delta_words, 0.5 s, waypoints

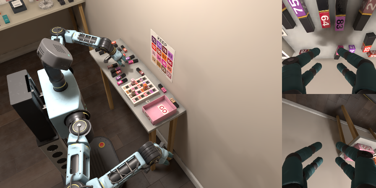R 60 1042 472, 28 88 37, -80 0 60, 27, tips 19 -22 131, 19 21 131, -19 21 131, -19 -21 131. L -165 1140 1200, 43 87 23, -47 0 88, 34, tips 19 24 131, 19 -26 131, -19 -24 131, -19 26 131. Base. Camera 1228, -3 78 62, 100 4 0

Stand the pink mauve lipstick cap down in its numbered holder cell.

R open 1t500500500i500500500m500500500r500500500 L left 98 up 6 away 27 tipaway 3 cw 3 tipright 5 close 7t500497500i500504500m500503500r500495500 B500500500
